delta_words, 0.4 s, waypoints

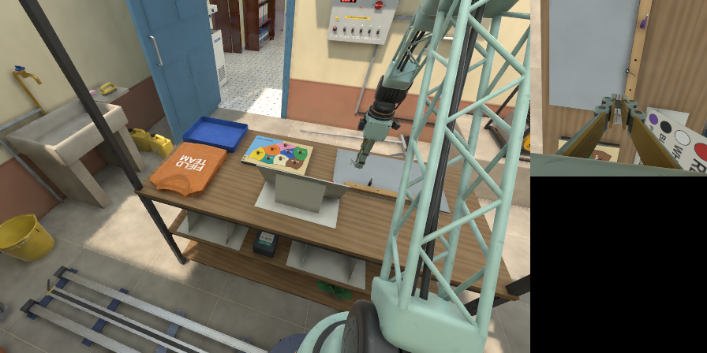R 429 687 770, -2 100 0, -30 -1 -95, 12. Base. Camera 826, 0 71 70, 100 0 0

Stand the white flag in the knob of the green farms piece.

R left 112 down 2 away 106 tipaway 9 ccw 1 tipleft 27 close 12 B500500500
